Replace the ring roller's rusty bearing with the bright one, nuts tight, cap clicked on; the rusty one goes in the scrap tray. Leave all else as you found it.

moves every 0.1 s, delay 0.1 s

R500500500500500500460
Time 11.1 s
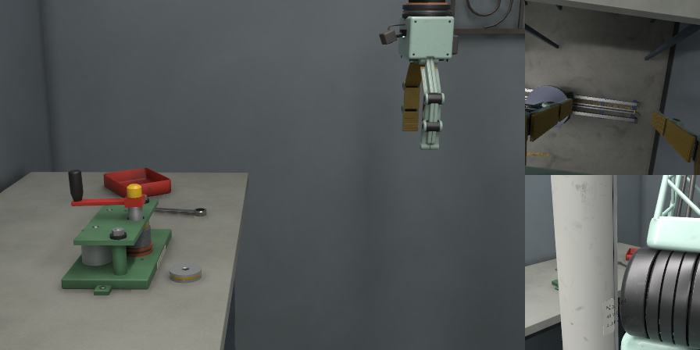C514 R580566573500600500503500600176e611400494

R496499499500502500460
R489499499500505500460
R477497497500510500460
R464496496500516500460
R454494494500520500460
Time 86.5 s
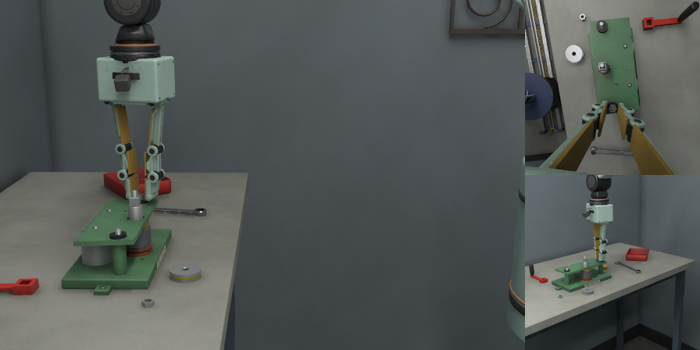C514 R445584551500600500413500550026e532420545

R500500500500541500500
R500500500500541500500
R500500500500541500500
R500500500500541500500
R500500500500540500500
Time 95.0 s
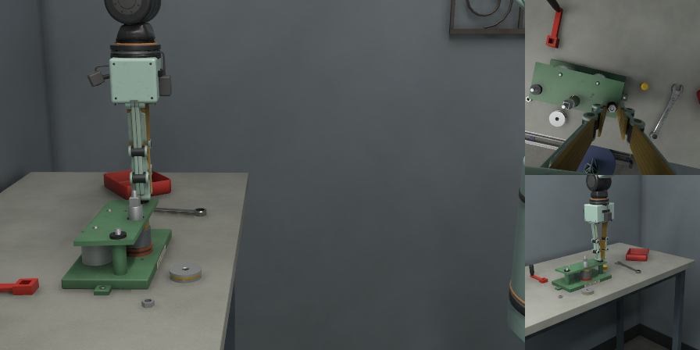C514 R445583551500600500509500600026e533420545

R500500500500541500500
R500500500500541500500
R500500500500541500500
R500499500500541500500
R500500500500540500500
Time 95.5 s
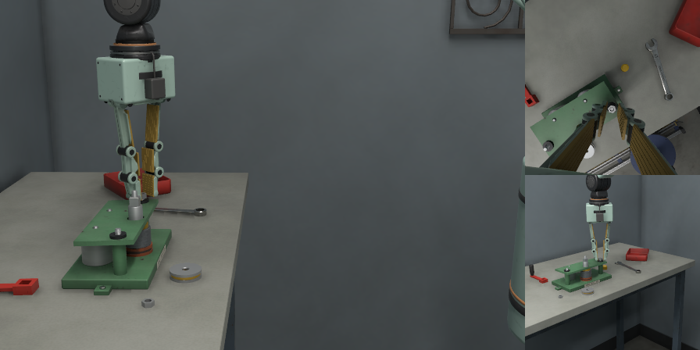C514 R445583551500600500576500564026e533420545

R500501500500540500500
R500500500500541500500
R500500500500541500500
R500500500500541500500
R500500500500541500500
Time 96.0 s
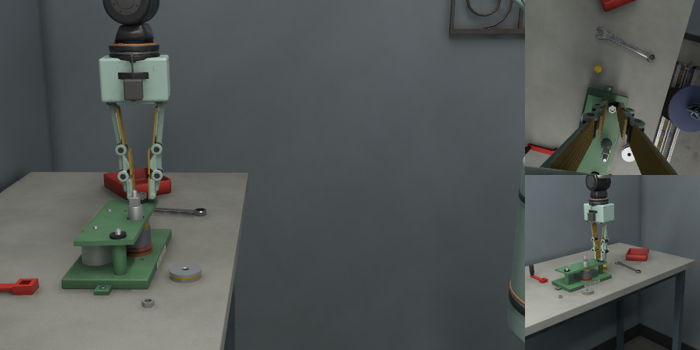C514 R445583551500600500600500493026e532420545

R500500500500541500500
R500500500500541500500
R500500500500535501500
R500500500500519500500
hold
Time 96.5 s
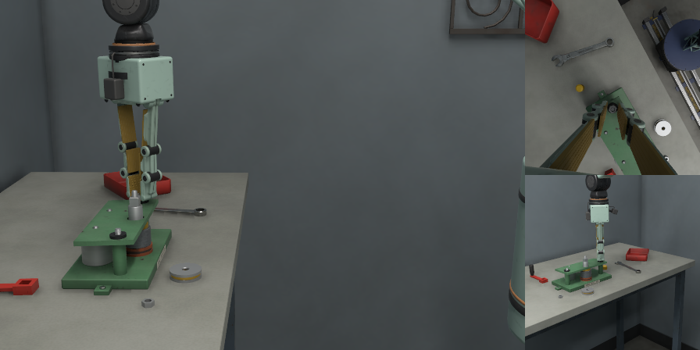C514 R445583551500600500571500430026e533420545

hold
hold
R500500500500499501484
hold
R500500500500500500500
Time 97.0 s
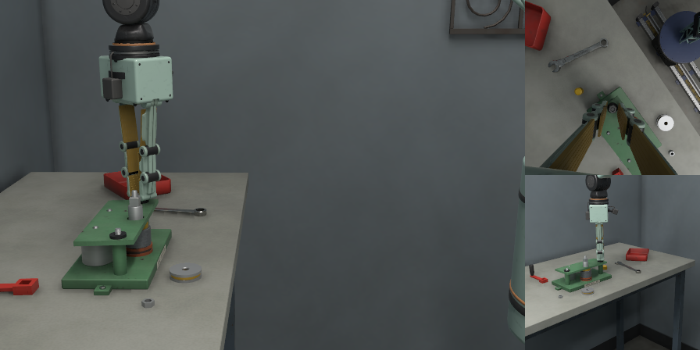C514 R445583551500600500571500429019e533420545

hold
R500500500500494500500
R500500500500478500500
R500500500500464500500
R500500500500459500500
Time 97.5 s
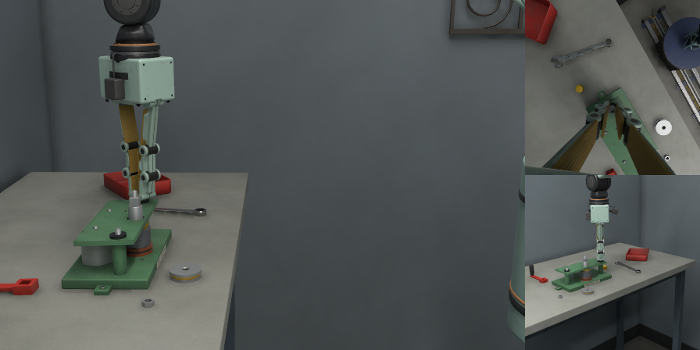C514 R445583551500600500585500447016e533420545

R500500500500459500500
R500500500500459500500
R500500500500459500500
R500500500500459500500
R500500500500459500500
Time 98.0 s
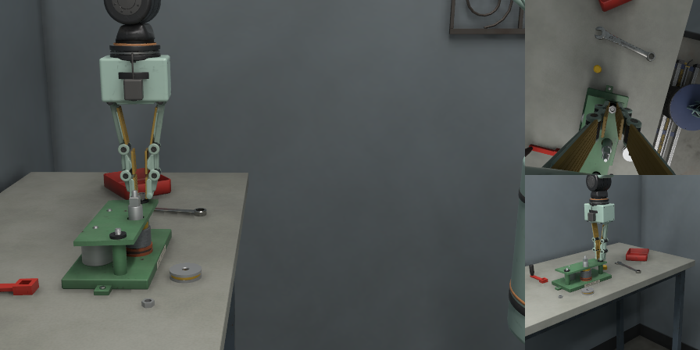C514 R445583551500600500596500530016e533420545

R501500500500459500500
R501500500500459500500
R501500500500459500500
R501500500500459500500
R501500500501459500500
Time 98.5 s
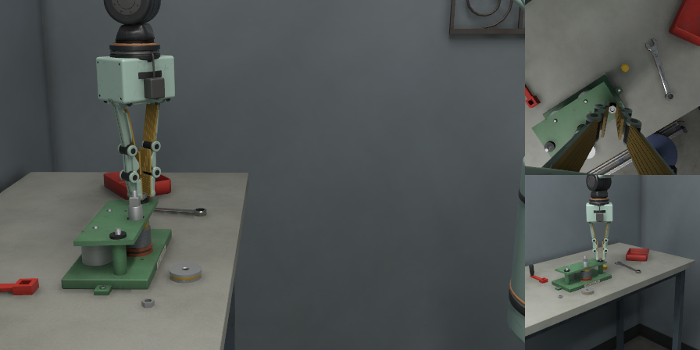C514 R444583551500600500554501584016e533420545

R501500500501459500500
R501500500500459499500
R501500501500460499500
R501500501500460500500
R502500501501459500500
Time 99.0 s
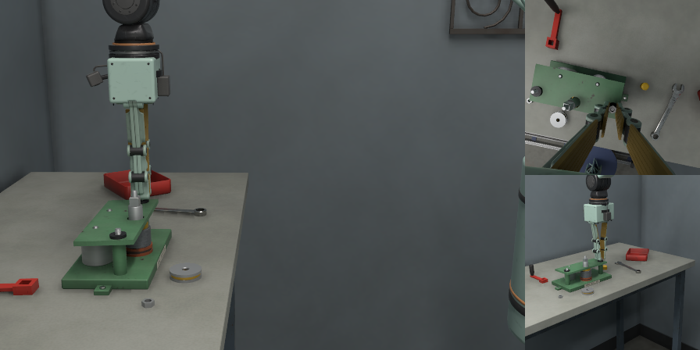C514 R444583551500600500480500598016e533420545

R501500501501459500500
R501500501501459499500
R501500501500459500500
R501500501500459500500
R501500501500459500500
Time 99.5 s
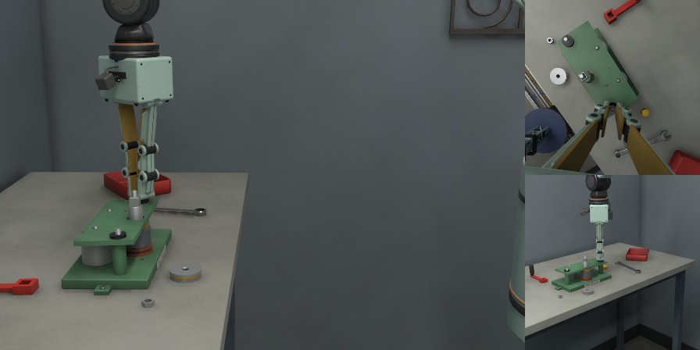C514 R445583551499600499413500549016e533420545

R501500501501459500500
R501500502501459500500
R501500502501459500500
R500500502501459500500
R500500501501459500500
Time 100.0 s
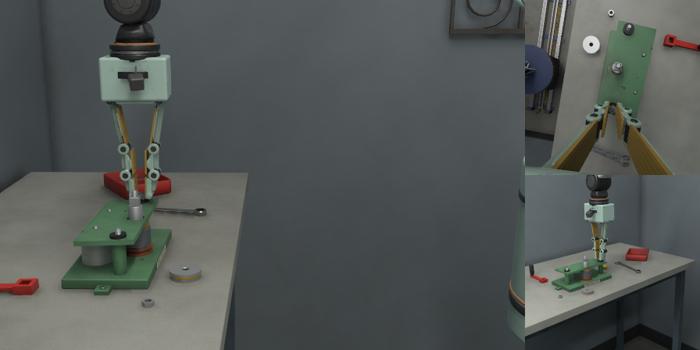C514 R445583551500600499402500481016e533420545

R500500501501459500500
R500500502500459500500
R500500502500459500500
R500500502501459500500
R500500501501459500510
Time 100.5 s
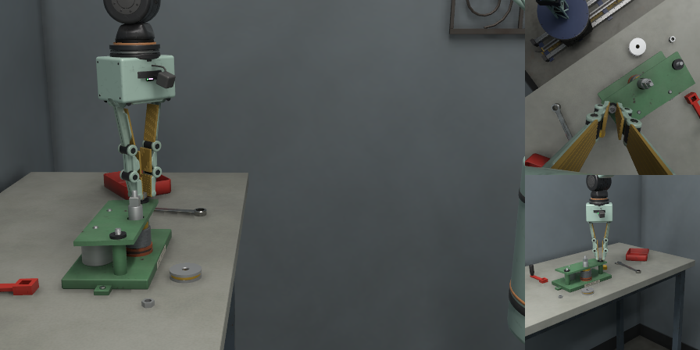C514 R445583551500600499444499417016e533420545

R500500501501471500500
hold
R500500500500498500500
R499500500500501500500
R500500500500513500500
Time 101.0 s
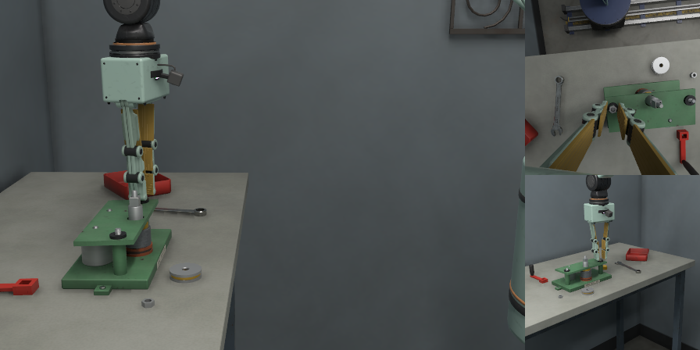C514 R445583551500600500475500403026e533420545

R500500500500529500500
R500500500500539500500
R500500500500541500500
R500500500500541500500
R500499500500541500500
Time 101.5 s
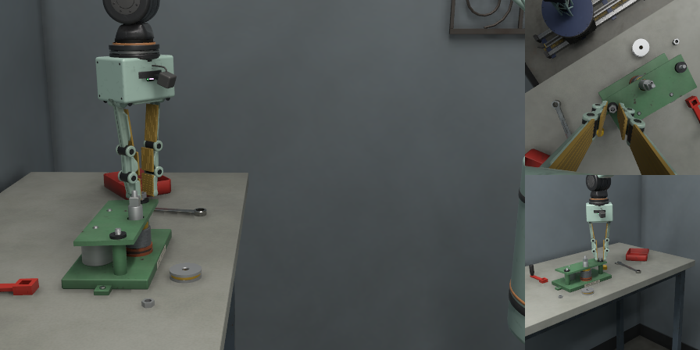C514 R445583551500600500424500435026e533420545

R500500500500541500500
R500500500500541500500
R500500500500541500500
R500500500500541500500
R500500500500541500500
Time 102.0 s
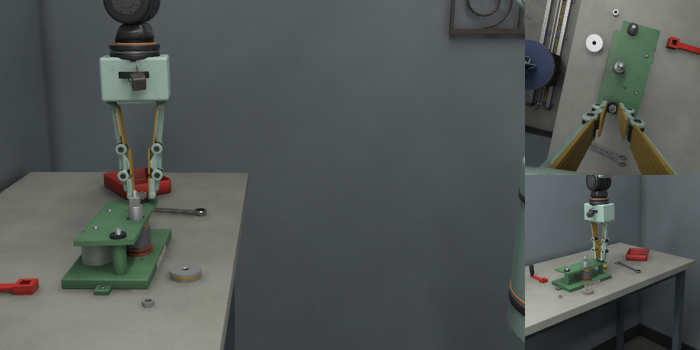C514 R445583551500600500400500507026e533420545

R500500500500541500500
R500500500500541500500
R500500500500541500500
R500500500500541500500
R500500500500541500500
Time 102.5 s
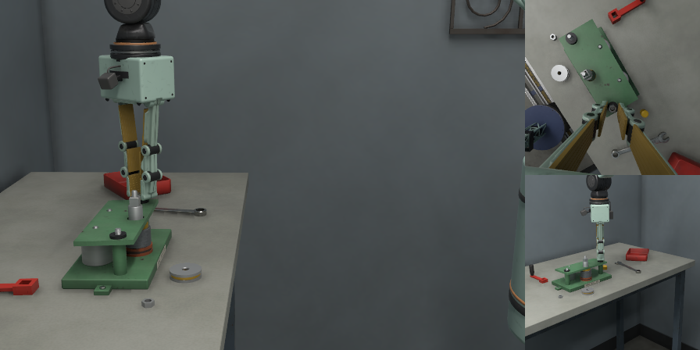C514 R445583551500600500434500575026e533420545

R500500500500541500500
R500500500500541500500
R500500500500540500500
R500500500500541500500
R500500500500541500500
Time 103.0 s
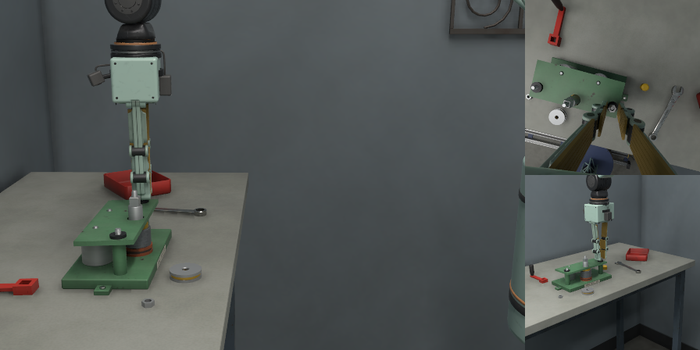C514 R445583551500600500506500600026e533420545

R500500500500541500500
R499500500500541500500
R500500500500541500500
R500500500499541500500
R500500500499541500500
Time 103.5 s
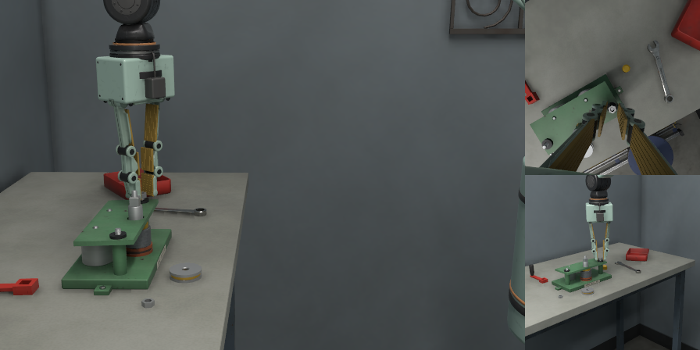C514 R445583551500600500574500567026e533420545

R500500500500541500500
R501500500500541500500
R500500500500541500500
R500500500500541500500
R500500500500540500500
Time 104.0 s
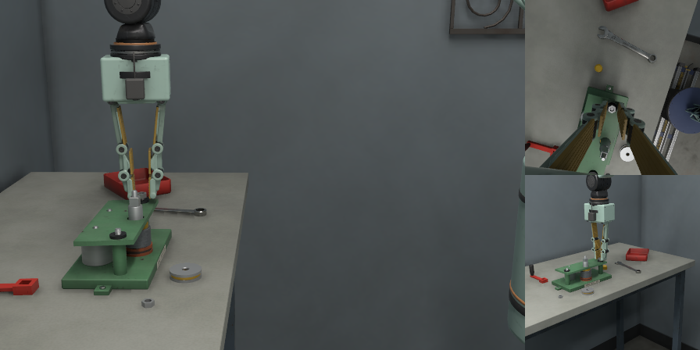C514 R445583551500600500600500495026e533420545

R500500500500540500500
R500500500500541500500
R500500500500538500484
R500500500500522500500
R500500500500507500500
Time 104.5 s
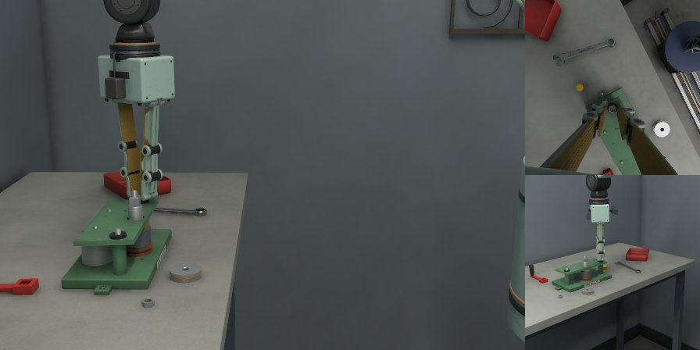C514 R445583551500600500571500430025e533420545

hold
hold
hold
R500499500500496500500
R500499500500481500500
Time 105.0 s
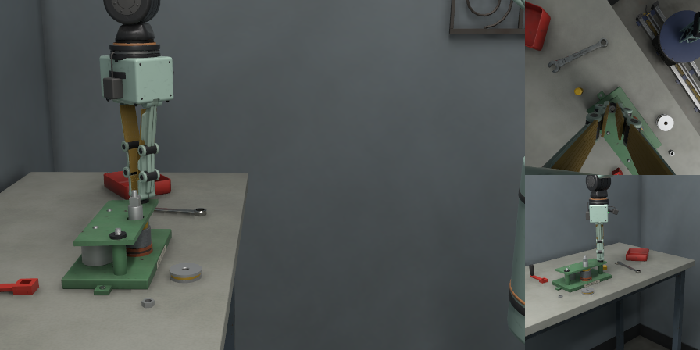C514 R445583551500600500571500430016e533420545

R500499500500467500500
R500499500500461500500
R500499500500460500500
R500499500500459500500
R500498500500460500500
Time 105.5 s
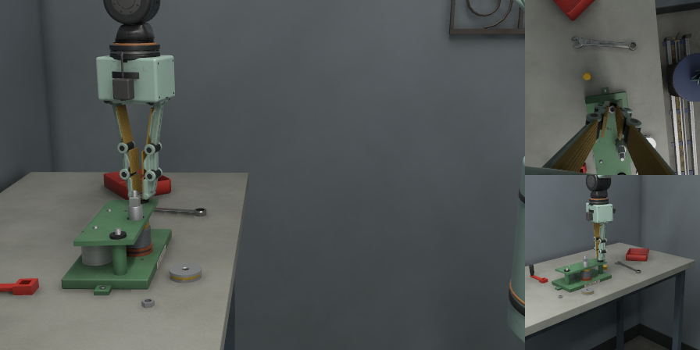C514 R445583551500600500600500494016e533420545

R500498500500460500500
R500498500500460500500
R501498500500460500500
R501498500500460500500
R501498500500460500500
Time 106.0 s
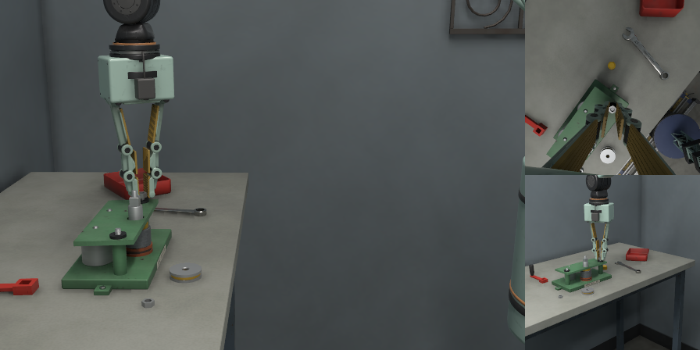C514 R445583551500600500581500559016e533420545

R501498500500460500500
R501498500500460500500
R501498500500460500500
R501498500501460500500
R501497500501460500500
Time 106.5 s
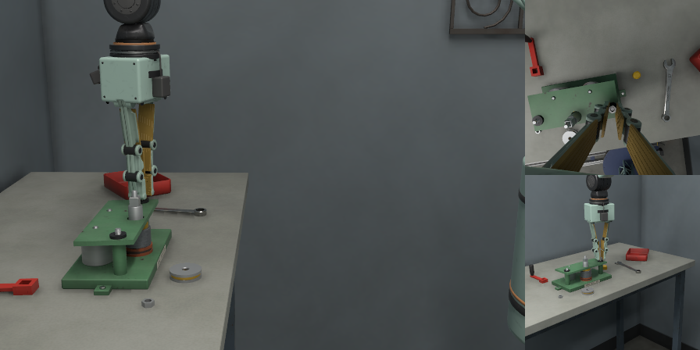C514 R444583551500600500518501598016e533420545

R501497501500460499500
R501497501500460499500
R501497501500460500500
R501497501501459501500
R501497501501460500500
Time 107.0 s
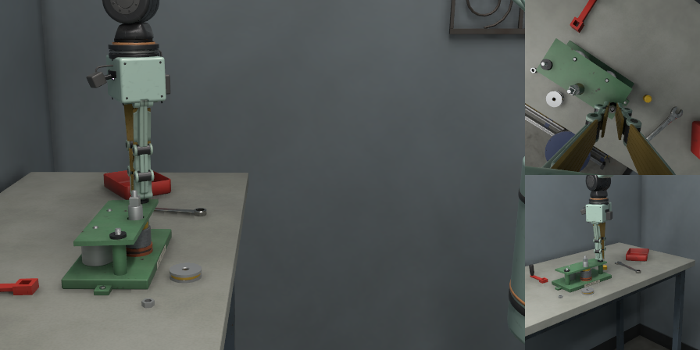C514 R444583551500600499445500584016e533420545

R501497501501460499500
R501497501500460500500
R501497501500460500500
R501497501500460500500
R500497501501460500500
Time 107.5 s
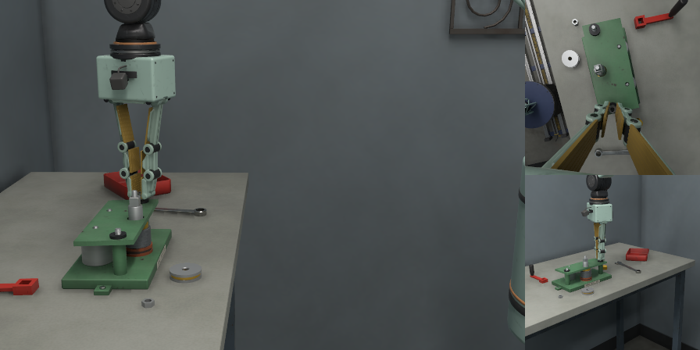C514 R445583551500600499403500523016e533420545

R501497502501460500500
R500496501501460500500
R500496501500460500500
R500496501500460500500
R500496501501460500500
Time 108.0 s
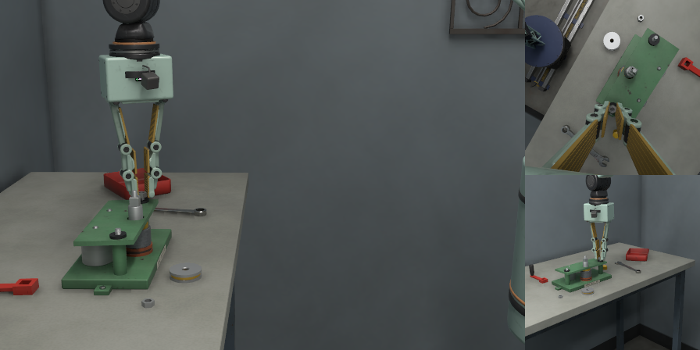C514 R445583551500600499414500449016e533420545

R500498501501460501500
R500501500500460500500
R500500500500469500500
R500500500500485500500
hold
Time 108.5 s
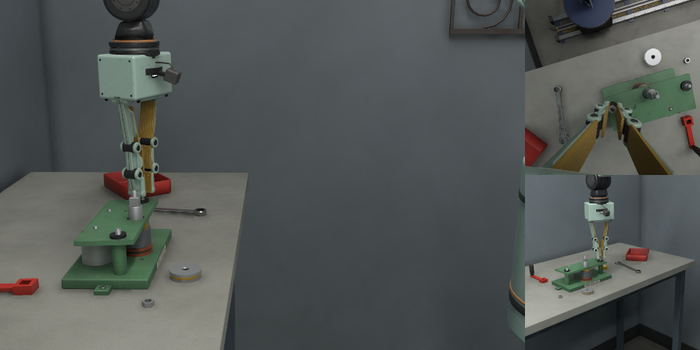C514 R445582551500600500464500407016e533419545

hold
hold
R500492500
R501485502500501500500
R504482507500506500500
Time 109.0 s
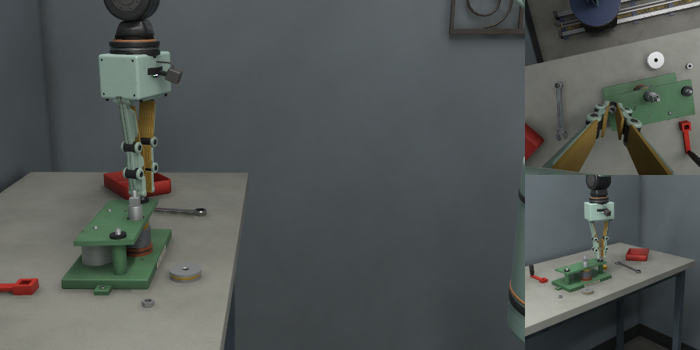C514 R445580551500600500463500407016e535418545

R506486513500511500500
R508496517500515499500
R509507519500517499500
R509516520500518499500
R509516521500518500500
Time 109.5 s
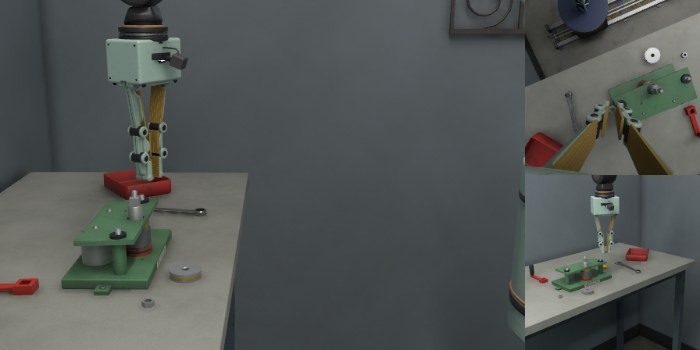C514 R449578559500600500442500419016e537416550

R509519521500517501500
R509526520501517500500
R508536518501515500500
R507543514501512500500
R504540509501508500500
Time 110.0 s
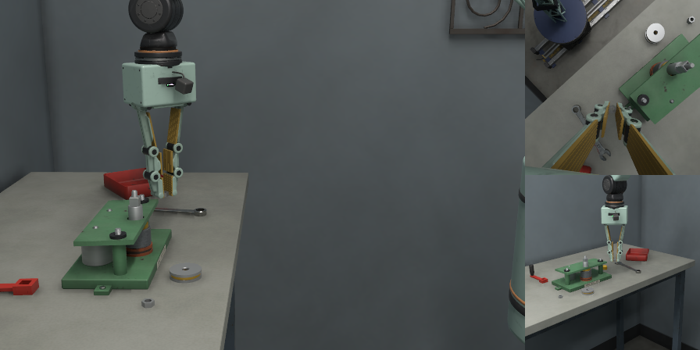C514 R453593570500600499420500440016e532423557

R502531504
R501520500
R501513499
R500505500500500501500
R500501500500500501512
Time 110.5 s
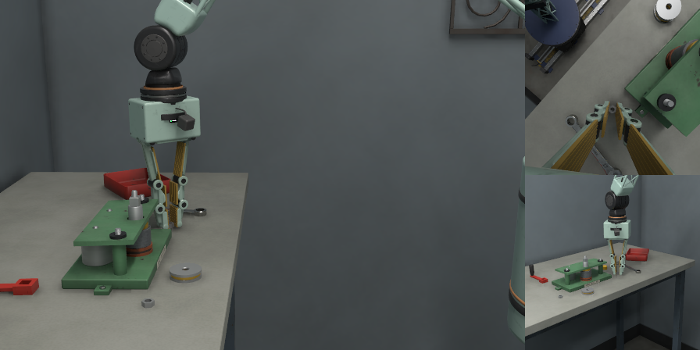C514 R454606571500600500417500444016e527429558

R500500500
hold
hold
hold
hold
R500493500
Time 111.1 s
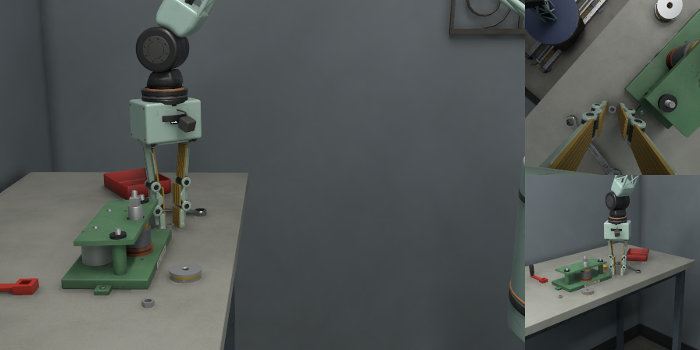C514 R454605571500600500417500444028e527429559

R500483500
R500467499
R499456497500501499540
R497451491500504499540
R494453483500507499540
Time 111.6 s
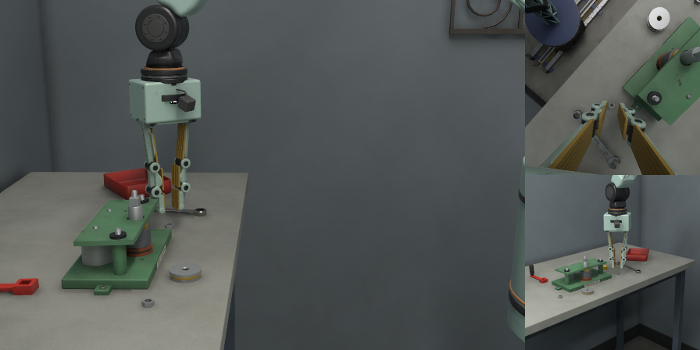C514 R454590570499600500416500446035e535418556

R491459473500511499540
R488465464500514498540
R486473457500516498540
R484477454500517498534
R484479453500518498500
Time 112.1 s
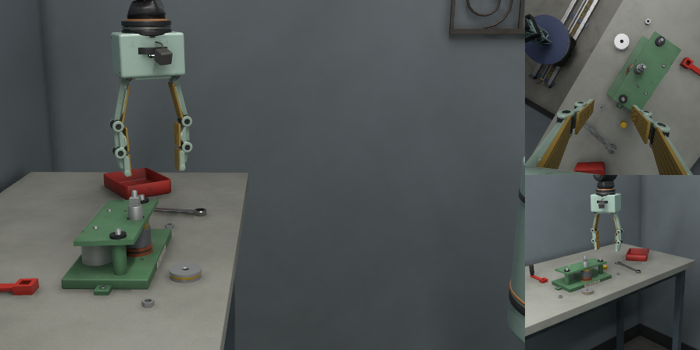C514 R448570553501600501405501467106e539413544

R483482453500518499500
R484493454499518499500
R486507458499516499500
R490529470499511500500
R495544483499506500500
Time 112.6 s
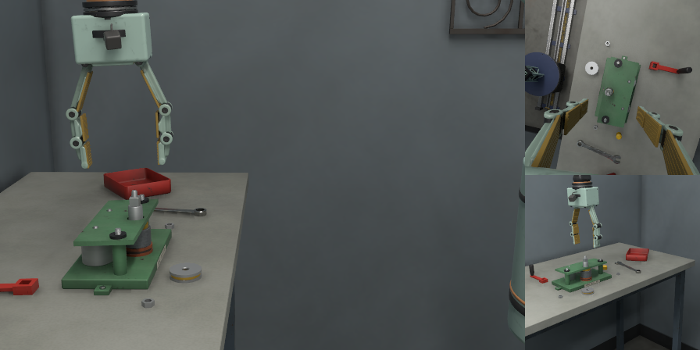C514 R440567529504600501400504499118e534419531

R498547494
R499542499498501501500
R500528501
R500516501
R501507500
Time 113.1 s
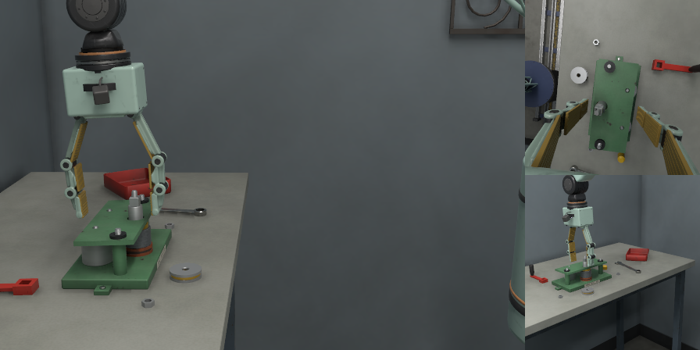C514 R439587527504600500400504503118e526428531

hold
hold
R500500500500499500466
hold
R500500499500500500500
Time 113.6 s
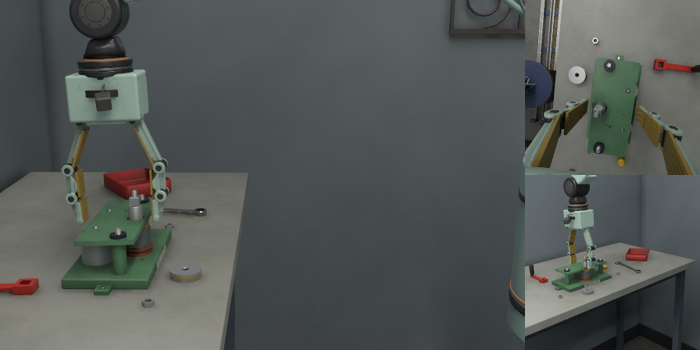C514 R439588527504600500400504502112e526428531

hold
hold
hold
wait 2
R500495500
R500490500
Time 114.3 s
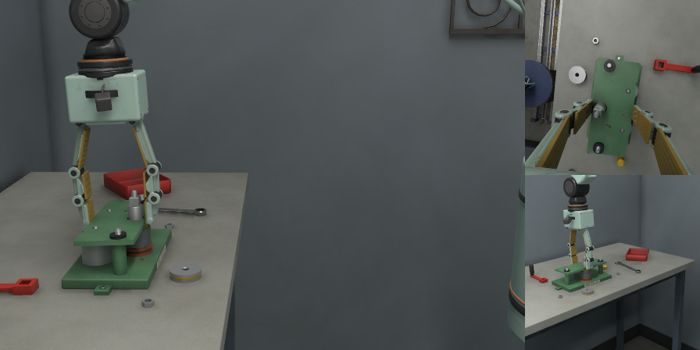C514 R439588527504600500400504502095e526427531

R500483500
R499477500
R500472500
R500469500
R500460500
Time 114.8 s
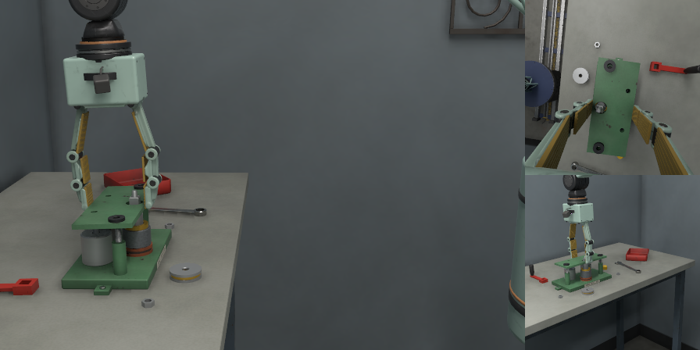C514 R439578527504600500400504502095e530422531

R497458501
R490466503
R481479506
R475497508500500501500
R471511509
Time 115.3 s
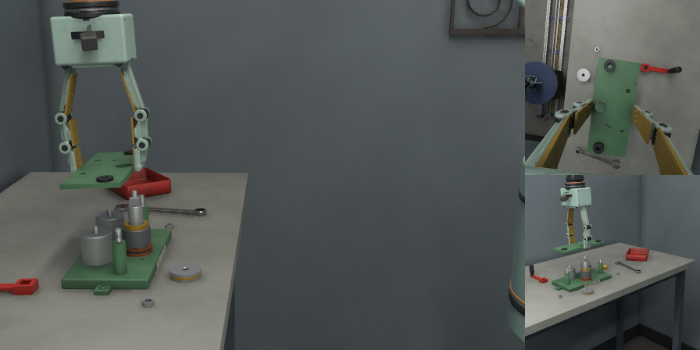C514 R432565529504600500400504502095e531422532

R466521510
R461526511500500502500
R459529512500500503500
R459529513
R459529513
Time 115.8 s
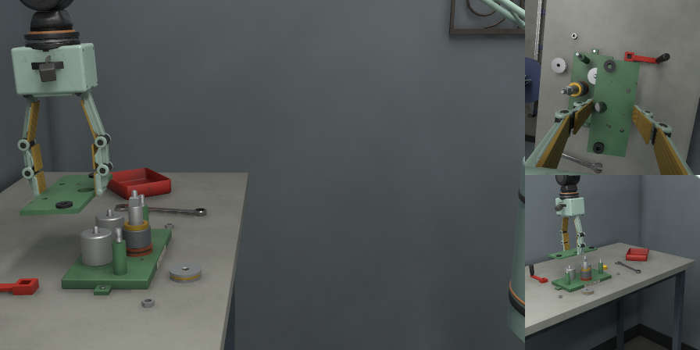C514 R412581535504600500400504502095e515444536

R461531512500500504500
R468536510
R476537507
R486532504
R494524502
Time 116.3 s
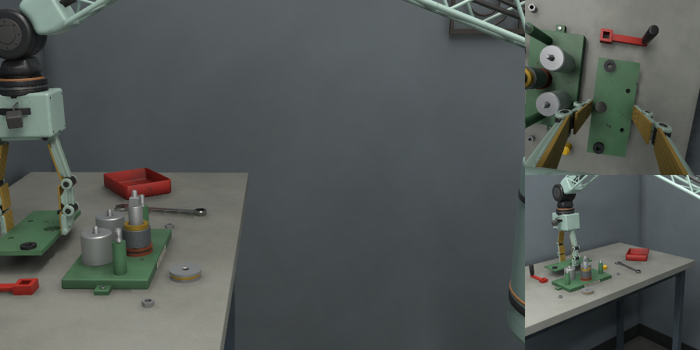C514 R397601540502600499400502502095e503468539

R499513501
R501506500
R501500500
R500503500500501500518
hold
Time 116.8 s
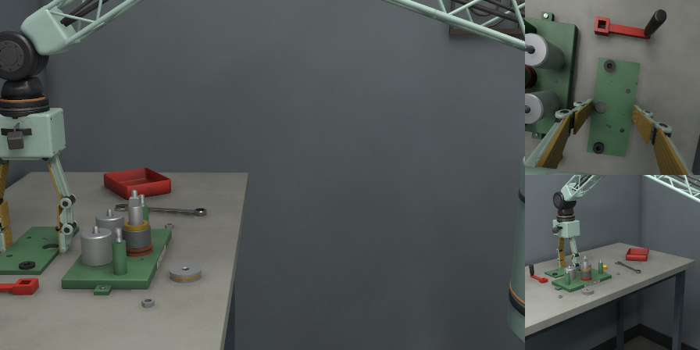C514 R396606540500600500400500502096e502470539

R500503500500500500500
R501501500
hold
hold
R500492500
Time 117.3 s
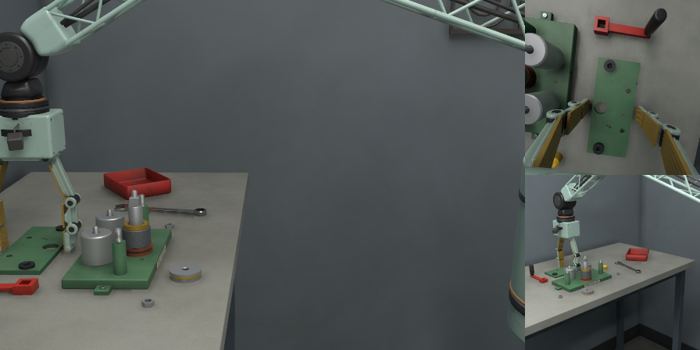C514 R396606540500600500400500502114e502470539

R501482500500501500460
R505466499500504500460
R511456497500510500460
R524455493500521500460
R536462490500532499461
